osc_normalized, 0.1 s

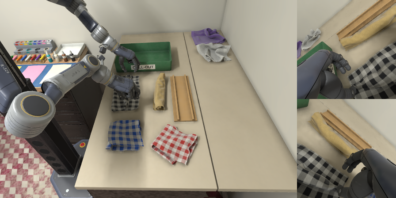R 447 -17 62, 5 5 -100, 99 10 5, 38, tips 15 20 124, 24 73 125, 6 74 125, -10 40 66, -22 39 59. L 432 194 62, 6 -5 -100, -100 1 -6, 38, tips 15 -20 124, 24 -73 125, 6 -73 125, -10 -40 66, -21 -39 60. Base. Camera 602 -631 641, -8 71 -70, 100 4 -7

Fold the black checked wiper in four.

[-0.012, 0.001, -0.001, 0.000, 0.000, 0.000, 0.24, 0.000, 0.021, -0.003, -0.001, -0.012, 0.000, 0.000, -0.006, 0.000, 0.000, 0.000, 0.000, 0.000, 0.000, 0.000, -0.012, 0.000, 0.001, 0.000, 0.000, 0.000, 0.24, 0.000, -0.022, -0.004, -0.002, 0.012, -0.001, 0.000, 0.013, -0.003, 0.000, 0.000, 0.000, 0.000, 0.000, 0.000, 0.000, 0.000, 0.000]
